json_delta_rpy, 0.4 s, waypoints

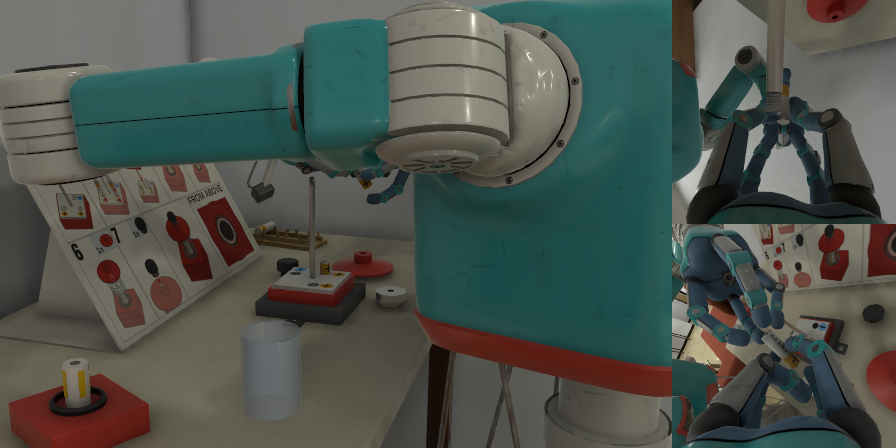R 391 -94 177, 23 85 -47, -13 -45 -88, 6, tips 0 23 85, 10 0 124, 0 43 123, -14 0 126. L 399 -66 202, -26 -88 -40, 73 9 -67, 24, tips 0 18 123, 18 0 123, 0 -19 123, -19 0 123. Base. Camera -231 739 357, 61 -76 -24, -78 -63 0

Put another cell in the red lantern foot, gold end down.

{"right": {"position": {"x": -0.2, "y": -0.7, "z": 0.3}, "rotation": {"roll": 0.1, "pitch": 0.0, "yaw": 0.0}, "thumb": {"thumb_x": 0.0, "thumb_y": 0.0, "thumb_z": -0.5}, "index": {"index_x": -4.0, "index_y": 0.0, "index_z": -1.9}, "middle": {"middle_x": 0.0, "middle_y": 0.2, "middle_z": -0.5}, "ring": {"ring_x": 3.3, "ring_y": 0.0, "ring_z": -2.4}}, "left": {"position": {"x": -2.1, "y": -7.1, "z": -11.1}, "rotation": {"roll": -0.9, "pitch": 0.5, "yaw": -0.3}, "grip": 0.10, "thumb": {"thumb_x": 0.0, "thumb_y": -6.5, "thumb_z": 0.0}, "index": {"index_x": -7.7, "index_y": 0.0, "index_z": 0.1}, "middle": {"middle_x": 0.0, "middle_y": 6.1, "middle_z": 0.1}, "ring": {"ring_x": 7.6, "ring_y": 0.0, "ring_z": 0.1}}}
